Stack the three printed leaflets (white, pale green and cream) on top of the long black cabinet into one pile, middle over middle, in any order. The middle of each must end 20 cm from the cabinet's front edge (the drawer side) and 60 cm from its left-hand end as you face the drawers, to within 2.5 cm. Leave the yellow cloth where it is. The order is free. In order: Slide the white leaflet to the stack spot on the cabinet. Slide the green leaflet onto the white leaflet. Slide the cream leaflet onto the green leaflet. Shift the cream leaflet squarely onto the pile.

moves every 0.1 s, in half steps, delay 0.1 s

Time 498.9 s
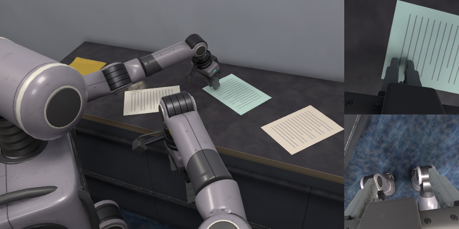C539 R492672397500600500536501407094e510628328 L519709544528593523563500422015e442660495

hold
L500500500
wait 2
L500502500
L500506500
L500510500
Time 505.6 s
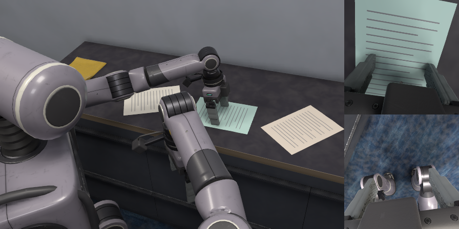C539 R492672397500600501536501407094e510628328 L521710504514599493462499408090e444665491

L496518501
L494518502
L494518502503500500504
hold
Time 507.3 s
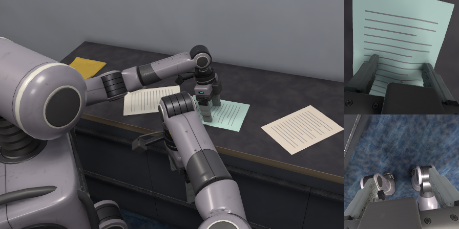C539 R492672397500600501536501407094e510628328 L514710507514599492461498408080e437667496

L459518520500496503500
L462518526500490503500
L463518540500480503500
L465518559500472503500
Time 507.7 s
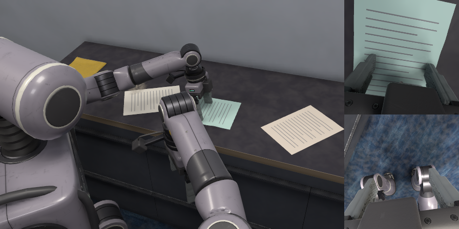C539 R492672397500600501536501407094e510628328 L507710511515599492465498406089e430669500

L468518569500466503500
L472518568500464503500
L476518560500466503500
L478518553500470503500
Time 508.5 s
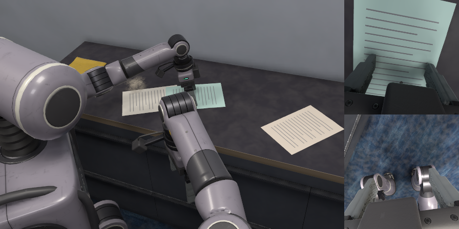C539 R492672397500600501536501407094e510628328 L498710531516599499504498400089e425668504

L495518504500498503500
hold
L495518504
L489518506500496503500
L483518511
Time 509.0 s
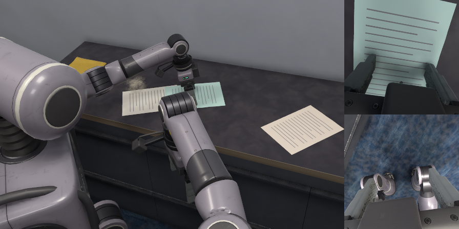C539 R492672397500600501536501407094e510628328 L498710532516599499506498400089e425668504

L482518512501496502500
L485516510501496502500
L489502506
L498488504501498502500
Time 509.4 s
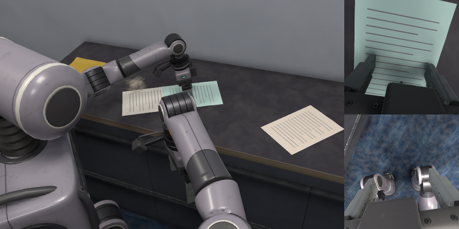C539 R492672397500600501536501407094e510628328 L495710534516599500509498400090e422668505

L528478503501500492500
L557474504501500479500
L579482506502500470500
L591486509504500466500
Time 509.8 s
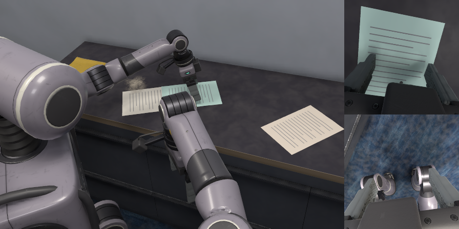C539 R492672397500600500536501407094e510628328 L503706535526597500509498400090e425667504

L599492508504500463500
L596498508503500465500
L582506506502500470500
L561512505504500476500
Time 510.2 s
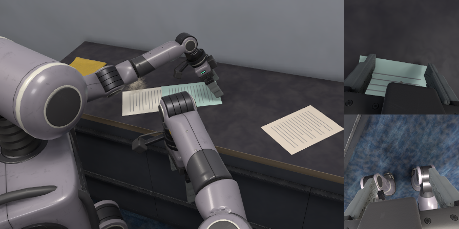C539 R492672397500600500536501407094e510628328 L523706536548587502509498400090e435665499

L534518504
L511518501
L496516501
L487514500500500503500
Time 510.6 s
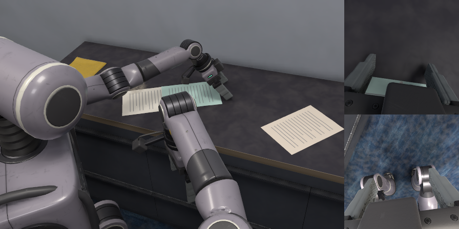C539 R492672397500600500536501407094e510628328 L529709537555583504509499400090e439665495

L473510498498500507500
L456512496498500514500
L435512495499500521500e453516525
L415514493498500527500e444512532
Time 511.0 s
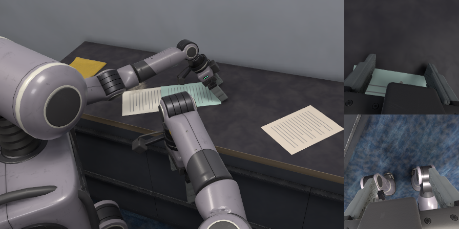C539 R492672397500600501536501407094e510628328 L524710536551586503509498400090e435668497

L404514495498502530500
L403512493498502532500
L403512493496502531500
L405512494496502531500
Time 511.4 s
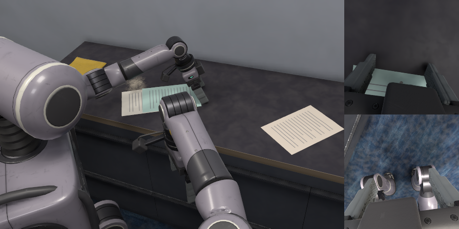C539 R492672397500600500536501407094e510628328 L505710535535594502510498400090e424670504

L418512494498500527500
L433512497497500522500
L449512497498500517500
L463510499498500514500
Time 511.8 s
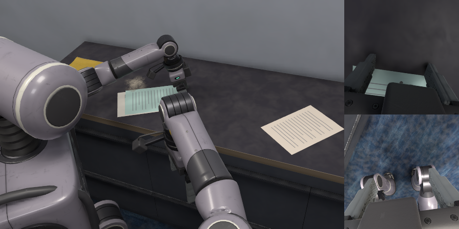C539 R492672397500600501536501407094e510628328 L491710533521598500509499400090e415670507

L476510499499500511500
hold
hold
hold
L476508499
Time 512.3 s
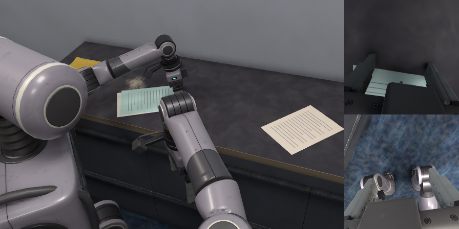C539 R492672397500600500536501407094e510628328 L488710533517599500509499400090e413670508

L460508498
L460508498
L473508498
L482508499
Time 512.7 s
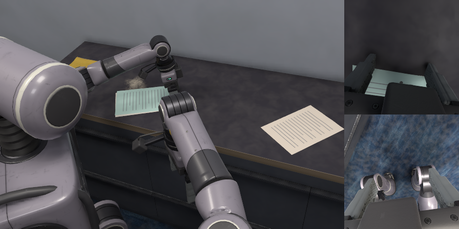C539 R492672397500600501536501407094e510628328 L483710533518598500509499400090e408670509

hold
hold
hold
L493480501501500504500
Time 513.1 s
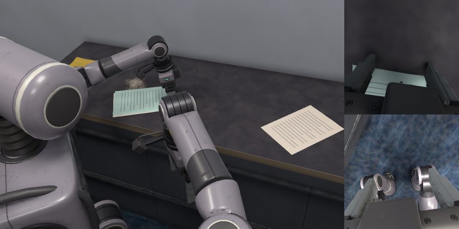C539 R492672397500600501536501407094e510628328 L482710533517599500509499400090e406670510

L497454500502500503460
L521450488503498498460
L542472472501498494460
L563484457500496490460
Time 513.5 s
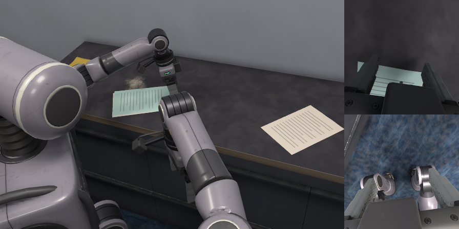C539 R492672397500600500536501407094e510628328 L484702531517598502510500400063e408668510

L579484448502496486465
L586488444503496485500
L586490444503496485500
L584492446502496486500
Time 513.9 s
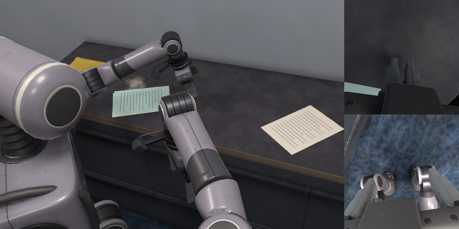C539 R492672397500600500536500407094e510628328 L501699520526596504513500401015e419669506

L586494444500496484500
L586498444502496483500
L584498446503496485500
L584500446503496485500e553496463
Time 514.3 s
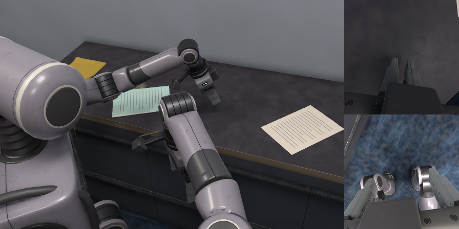C539 R492672397500600500536500407094e510628328 L520699508537593506516500401015e431671499

L584502446503496485500e551492462
L584504446503496485500
L584506446503496485500
L583508447503496485500
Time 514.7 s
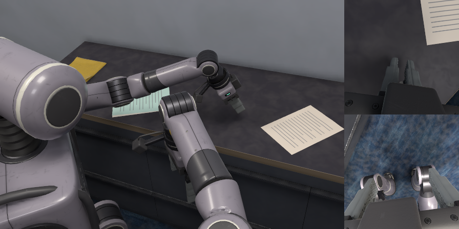C539 R492672397500600500536500407094e510628328 L539700496546588509519500402015e443669490

L583512447503496485500
L575516450502496486500
L564518459503496488500
L549520471503496490500
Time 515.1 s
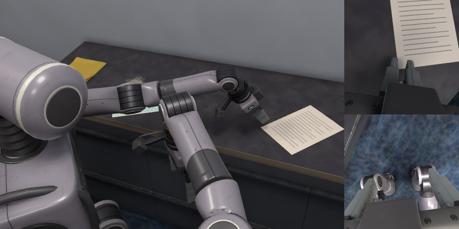C539 R492672397500600500536500407094e510628328 L556703485554584512523500403015e454666477

L533518481502498493500
L518512491
hold
hold
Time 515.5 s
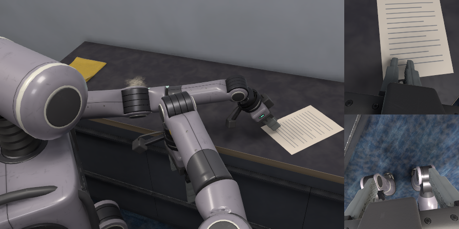C539 R492672397500600500536500407094e510628328 L562707481556581514524500403015e459664468

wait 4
L498500501
hold
hold
hold
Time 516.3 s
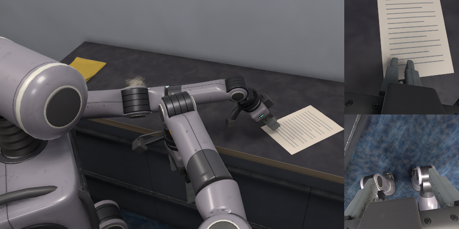C539 R492672397500600500536501407094e510628328 L562707482557581514524500403015e459664468

L500504500499500498500
L500510500
L500514500
L500514500
L500514500
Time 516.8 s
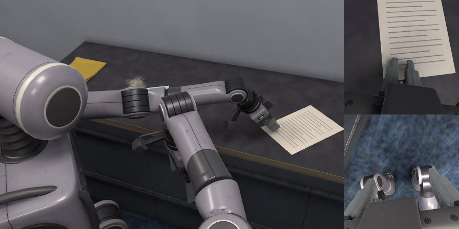C539 R492672397500600500536501407094e510628328 L562708482557581514524500403015e459665468

L500512500
L502508499
hold
hold
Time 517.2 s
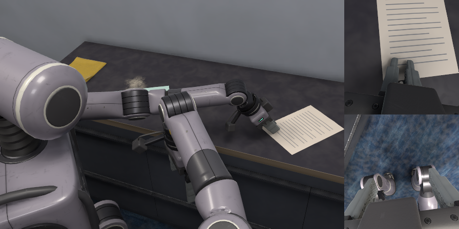C539 R492672397500600500536501407094e510628328 L562710482557581514524500403015e459665468

hold
L500506500
L500508500
L500510500
L500512500
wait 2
L477514513499506506500
L454516529499516511500
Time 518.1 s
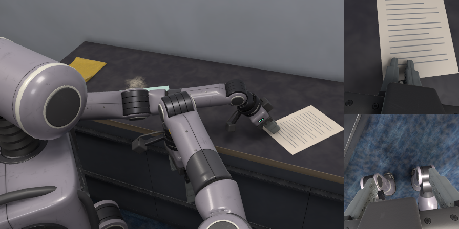C539 R492672397500600501536501407094e510628328 L562710482558581513523500403015e459665468

L432516549498522517500
L418516558499528521500
L411516561500530523500
L412514563502532524500
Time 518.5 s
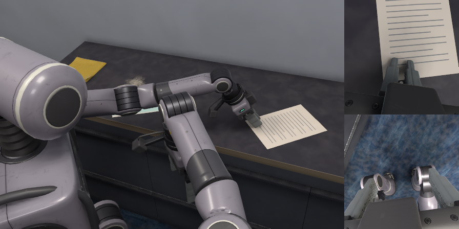C539 R492672397500600501536501407094e510628328 L548710491551586503505500400015e451671480

L412516563502532524500
L412516563502532524500
L412516563504534525500
L412516563506534523500
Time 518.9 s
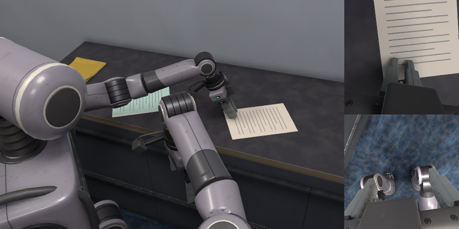C539 R492672397500600501536501407094e510628328 L530710504538592492481500402015e441671491

L413518561507532522500
L415518560507532522500
L421518555508532519500
L430518550508528517500
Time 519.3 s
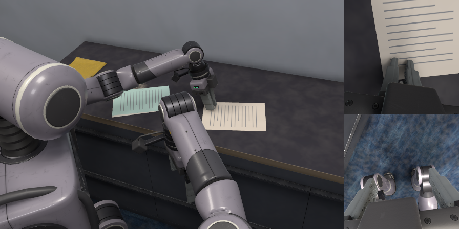C539 R492672397500600501536501407094e510628328 L512710516523597489458500409015e434668498

L444518539507522515500
L458516528506516511500
L474516516503508508500
hold
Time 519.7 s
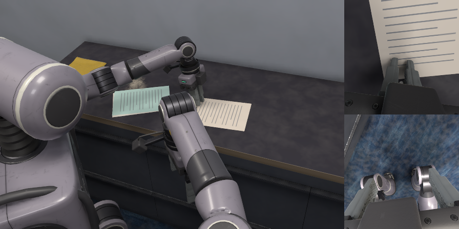C539 R492672397500600501536501407094e510628328 L503710523515598491445500417015e429667502

hold
hold
L495486504
L496458501501498502540
L511446488502494499540
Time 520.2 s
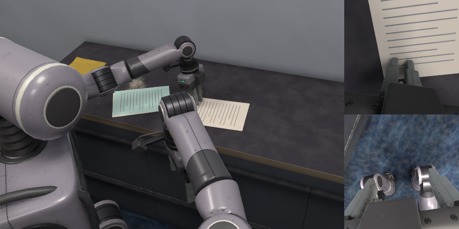C539 R492672397500600500536501407094e510628328 L502709523513599490444499417015e429666502

L524462473500488500540
L539484456500478500540
L549498446502472499540e534498478
L549516446500474500535
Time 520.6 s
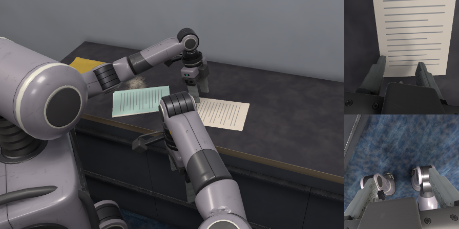C539 R492672397500600500536500407094e510628328 L507701518514599492453500412055e433664501

L541528455499480498500
L525534470499486498500
L513530484500492500500
L507518492
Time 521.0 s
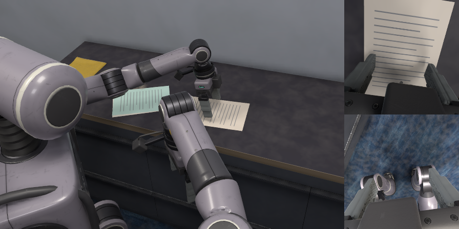C539 R492672397500600500536500407094e510628328 L515706508515599494467500406090e439666496

hold
hold
L500502500
L499508498
L498514497502498499500
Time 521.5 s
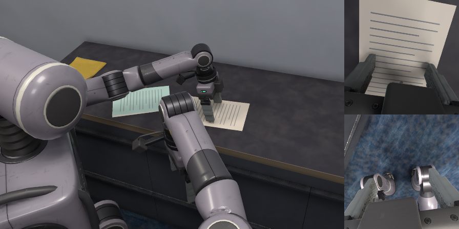C539 R492672397500600500536501407094e510628328 L516709507515599495468500405090e439667495

L499516498
L500516500
L500518500
L499518498500500500495
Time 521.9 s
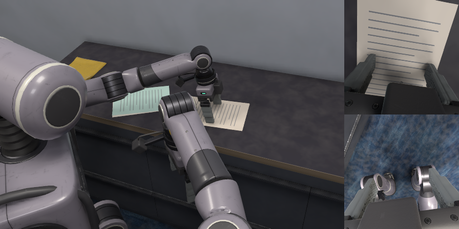C539 R492672397500600501536501407094e510628328 L516710507515599495469500405090e439668495

L496518501
L494518502
hold
hold
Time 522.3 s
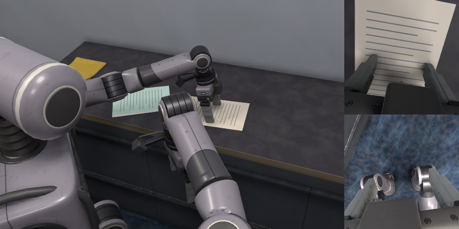C539 R492672397500600501536501407094e510628328 L516710507516599494469499405085e438668495

hold
hold
L488518504501502502496
L481518502500504503500
L478518502500506503494
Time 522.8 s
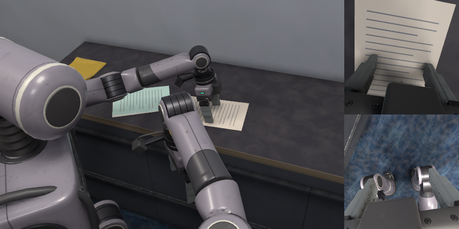C539 R492672397500600501536501407094e510628328 L515710507516598492469498405085e438668495

L477518500
L477518500500504503500
L477518500501504504500
L465518507
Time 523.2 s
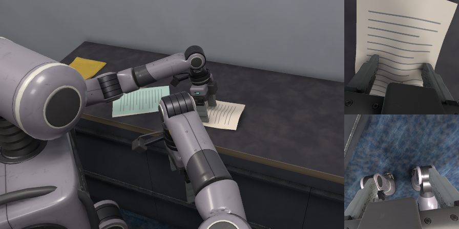C539 R492672397500600501536501407094e510628328 L511710507516598492465498406079e434670497

L451518516500502503500
L450520517
L454520516500500503511
L457520516500498503500
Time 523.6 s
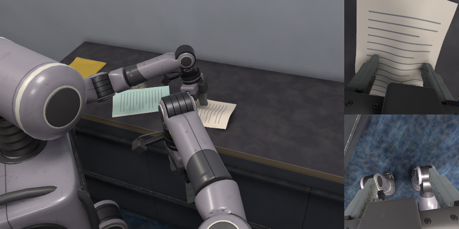C539 R492672397500600501536501407094e510628328 L503710509516598492464498407079e427672501

L458520521501494504500
L459520538501484504500
L461522554500474503500
L464520567500466503500
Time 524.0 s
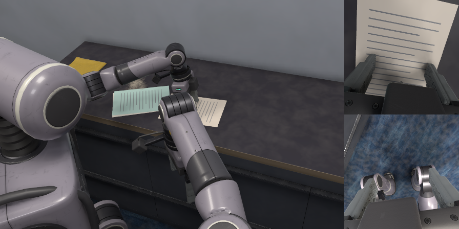C539 R492672397500600501536501407094e510628328 L495710515516598494473498404089e419672505

L466520570500462503500
L473520565500464503500
L477520554500468503500
L483520539500474503500
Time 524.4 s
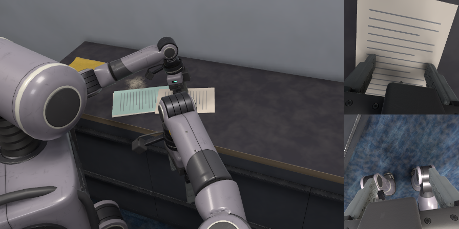C539 R492672397500600501536501407094e510628328 L490710528517598498498498400089e415671507

L488520527500482503500
L491520515500490503500
L493520508
hold
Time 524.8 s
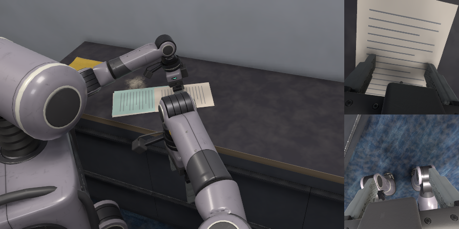C539 R492672397500600501536501407094e510628328 L488710533517599500509499400089e414670507

hold
L494504502
L500490503
L527480504501500494500
L556476506501500489500
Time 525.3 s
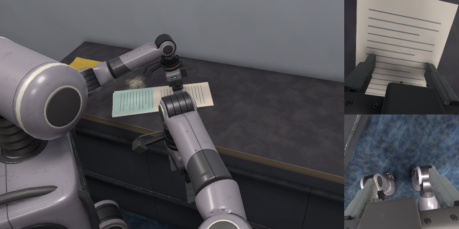C539 R492672397500600500536500407094e510628328 L488709533516599500509498400090e414670508

L579482506502500486500
L591484509503498482500
L597492510502498480500
L594500509502500480500
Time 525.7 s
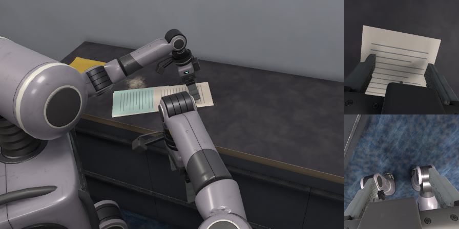C539 R492672397500600500536501407094e510628328 L503705535526597501509498400090e426667504

L579508509503500485500
L557514508503500488500
L532518505
L510518503
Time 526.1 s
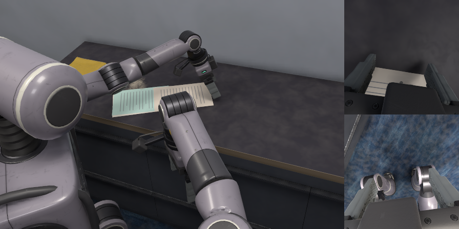C539 R492672397500600500536500407094e510628328 L520707536536593501509498400090e440661496

L497516500
L489514499
L475510497500500503500
L456508496499500508500
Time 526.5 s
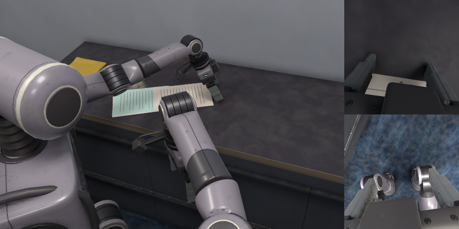C539 R492672397500600500536501407094e510628328 L520710536538593502509498400090e439663496

L432510495499500511500
L414510492500502516500e427526537
L403512490498502520500
L403512490498502520500
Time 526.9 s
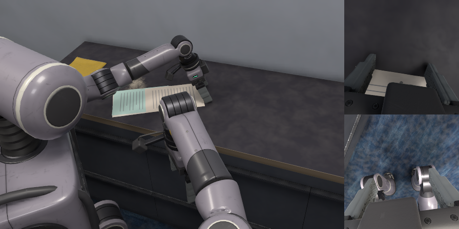C539 R492672397500600500536501407094e510628328 L509710535533594502510499401090e427669502

L404512492498502520500
L404514492498502517500
L415514493498502517500
L429514495498500517500
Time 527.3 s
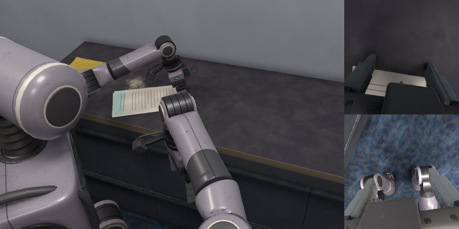C539 R492672397500600501536501407094e510628328 L490709533525597501510499400090e411671508

L449514497497500512500
L460512498
L474512500499500508500
hold
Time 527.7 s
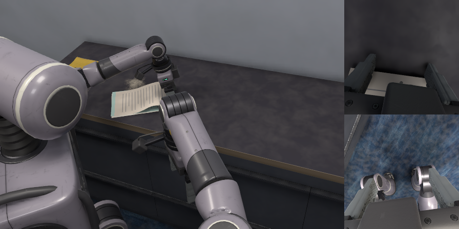C539 R492672397500600501536501407094e510628328 L481709532519598501509499400090e404671510

L490512500
hold
L491508502
L491484502501500504500
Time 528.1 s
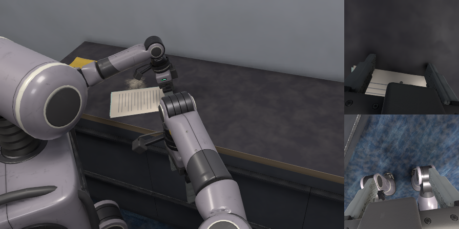C539 R492672397500600501536501407094e510628328 L480709532518598501509499400090e404671510

L490456500502498503460
L478448492501496502460
L458468485498492501460
L441498478498490501500
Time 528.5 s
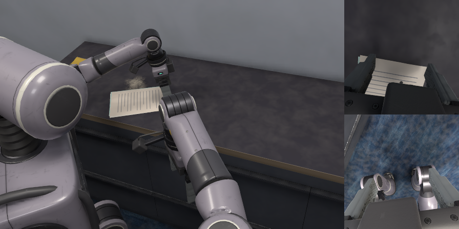C539 R492672397500600500536501407094e510628328 L476702531516599502511500401090e402668511

L436520474498490501467
L451534480497492500500
L473534488
L488522494498498501500
